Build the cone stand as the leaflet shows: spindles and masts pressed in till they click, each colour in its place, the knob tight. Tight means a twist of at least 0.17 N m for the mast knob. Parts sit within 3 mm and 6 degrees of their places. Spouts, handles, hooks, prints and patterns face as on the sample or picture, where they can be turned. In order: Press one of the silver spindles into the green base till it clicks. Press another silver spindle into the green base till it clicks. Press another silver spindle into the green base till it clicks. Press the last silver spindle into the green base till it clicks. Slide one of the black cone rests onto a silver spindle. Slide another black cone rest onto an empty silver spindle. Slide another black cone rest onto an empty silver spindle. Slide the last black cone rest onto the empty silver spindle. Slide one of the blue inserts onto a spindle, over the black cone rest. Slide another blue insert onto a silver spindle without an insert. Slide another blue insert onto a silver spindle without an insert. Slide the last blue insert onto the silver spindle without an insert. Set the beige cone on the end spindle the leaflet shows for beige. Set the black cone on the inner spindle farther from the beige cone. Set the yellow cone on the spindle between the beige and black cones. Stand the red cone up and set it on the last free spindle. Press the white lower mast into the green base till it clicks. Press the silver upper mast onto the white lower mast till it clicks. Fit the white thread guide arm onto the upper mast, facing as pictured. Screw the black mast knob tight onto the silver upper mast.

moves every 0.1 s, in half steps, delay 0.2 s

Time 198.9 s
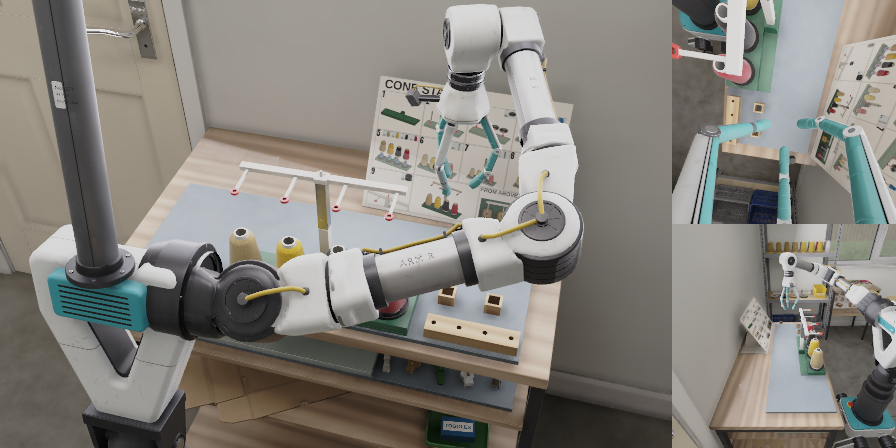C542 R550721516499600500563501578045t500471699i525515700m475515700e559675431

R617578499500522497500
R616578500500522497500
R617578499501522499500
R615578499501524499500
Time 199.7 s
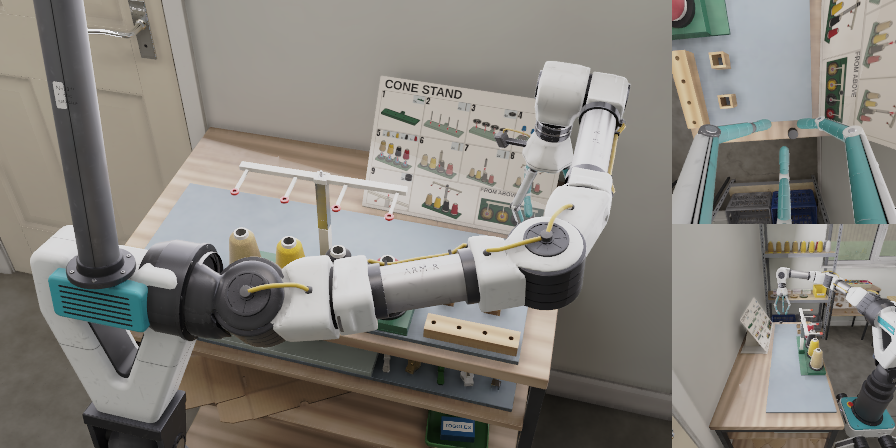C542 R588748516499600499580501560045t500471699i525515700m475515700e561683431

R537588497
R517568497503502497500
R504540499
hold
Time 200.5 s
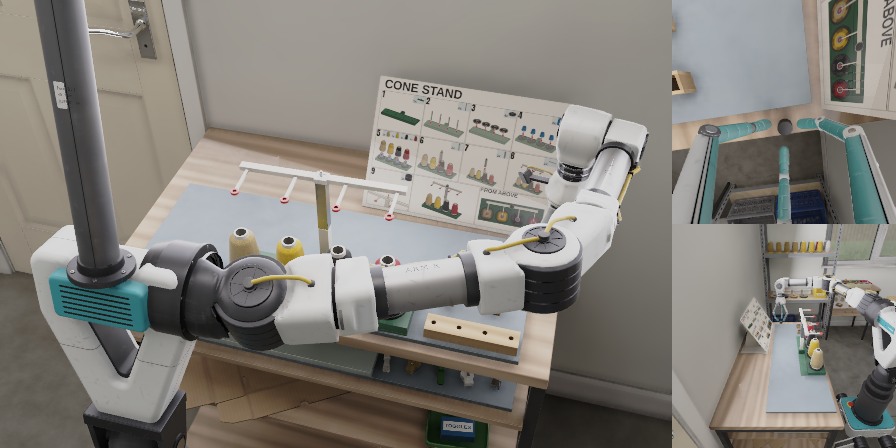C542 R597766516500600500583500556045t500471699i525515700m475515700e561688433

R499520499t500505500i495497499m505497499
R499532499t500505500i495497500m505497500
R497532500t500505500i496498500m504497500
R497522500500498500500t500505500i496498500m504497500
R496510499t500505500i496497500m504497500
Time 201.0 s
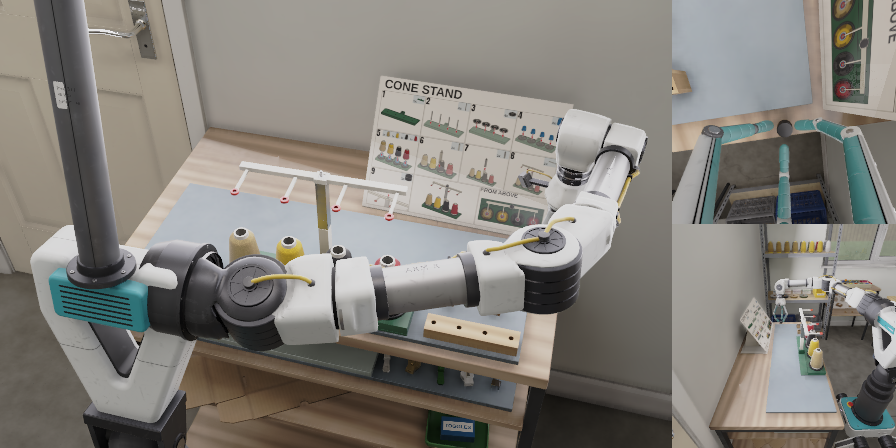C542 R597769516500600500583500556034t500477699i520512699m480512700e561689433

Rt500505500i496497500m504498500
R497498497500500500500t500505500i496498500m504498500
Rt500499500i499500500m505497500
Rt500504499i493496498m506496498
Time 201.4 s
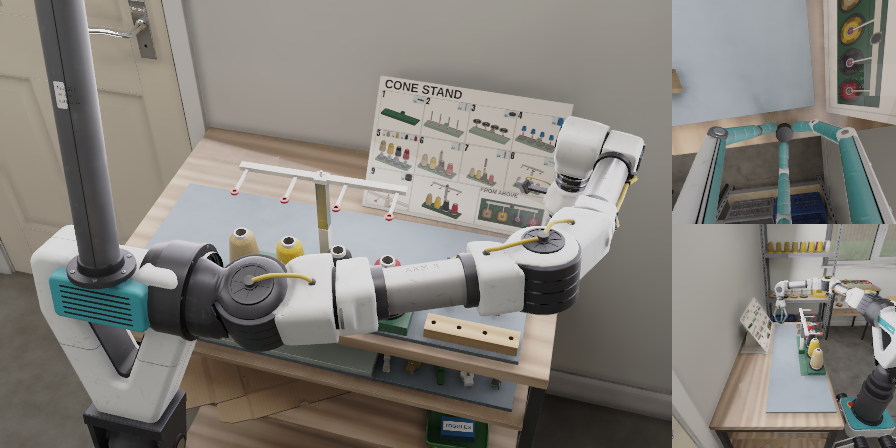C542 R597772516500600500582500557024t500482700i517509700m484509700e561689434

Rt500510496i487492495m512493495
R496494499t500513496i484491494m514492494
R496480499t500510497i488493495m511495496
R494460500i488492495
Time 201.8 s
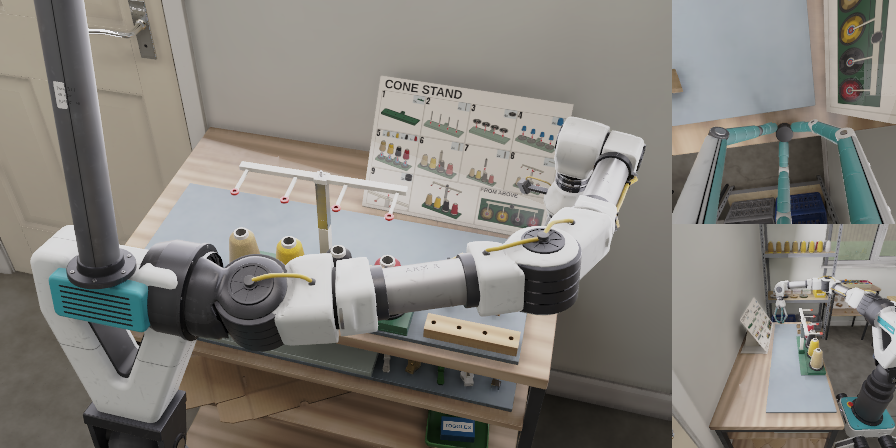C542 R597772516500600500583500556021t500483699i515509699m486508699e561689434

R484430499e499482499
R467406499500498500500e499472496
R449398497500490500500
R434402496500480500500
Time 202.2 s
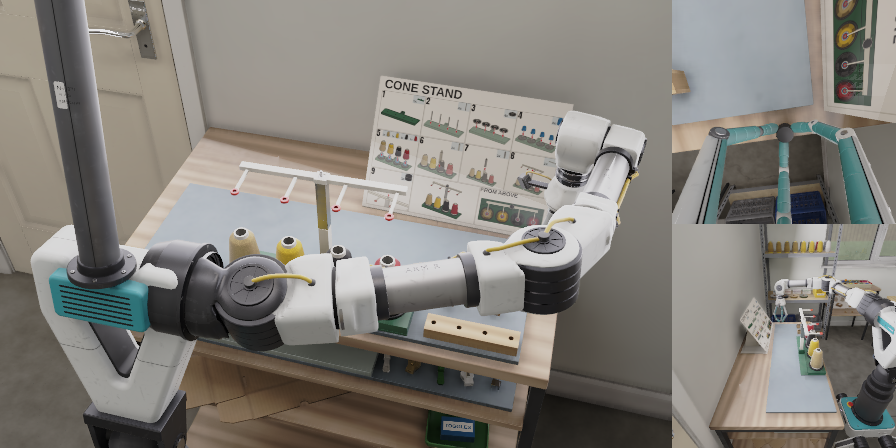C542 R596766517500600500583500556021t500484699i515509699m486508699e561687433

R417412496500468500500
R404416497500460500500
R393416497499456501500
R384414497499456501500
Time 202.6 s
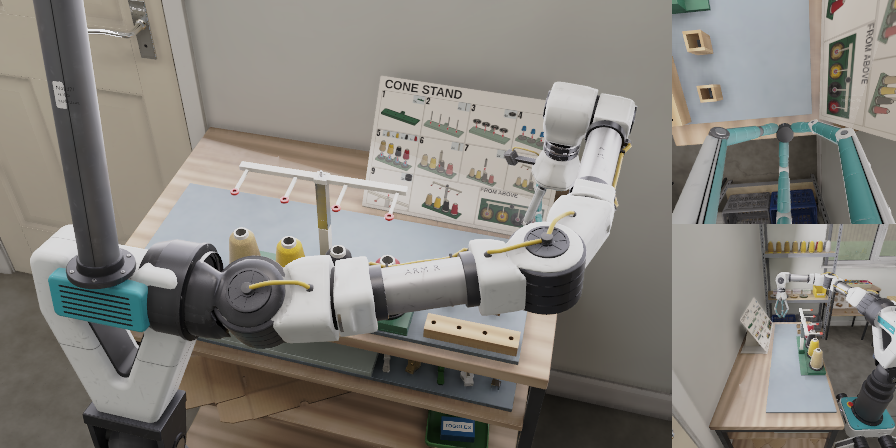C542 R585751516500600501575500566021t500484699i515509699m486508699e561684429

R380414496499456501500
R377414496500456500500
R378414494500456500500e494474511
R377414496499456501500t500508498i488491496e494468517
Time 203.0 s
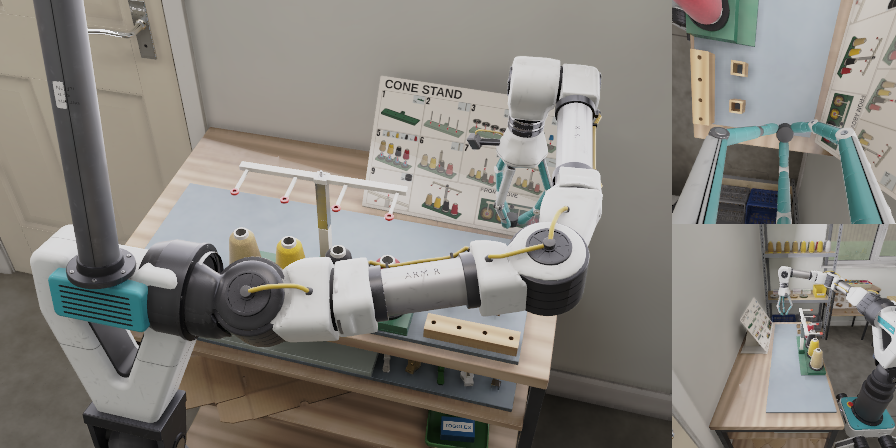C542 R568737516500600500557500582021t500484699i515509699m486508699e561682428

R378414497499458501500
R378414497499458501500
R380416496499458501500
R380414496500456500500
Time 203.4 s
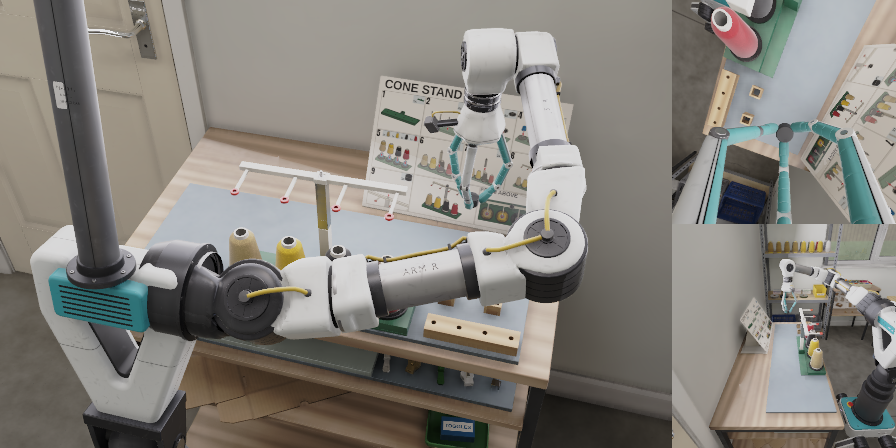C542 R548724516500600500536500593021t500483699i516508699m486508699e560676431

R378416494499456501500t500509497i487491495m511495496e483450542
R377416496500458500500
R377414496499458501500t500510497m512494496
R377414496500458500500i486491495
